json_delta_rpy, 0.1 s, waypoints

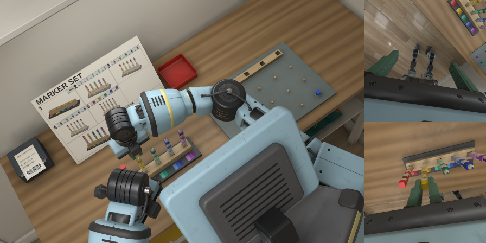R 621 -141 202, 0 0 -100, -49 -87 0, 14. L 423 54 423, 0 0 -100, 0 -100 0, 110. Base. Camera 92 228 1481, 30 -36 -88, -89 -43 -13

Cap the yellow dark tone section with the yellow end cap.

{"right": {"position": {"x": -0.5, "y": 0.1, "z": -6.3}, "rotation": {"roll": -0.4, "pitch": -0.1, "yaw": -0.3}, "grip": 0.00}, "left": {"position": {"x": -0.1, "y": 0.5, "z": -0.4}, "rotation": {"roll": 0.0, "pitch": 0.0, "yaw": 0.1}}, "base": {"forward": 0.2, "left": 0.0, "turn_left": 0.0}}
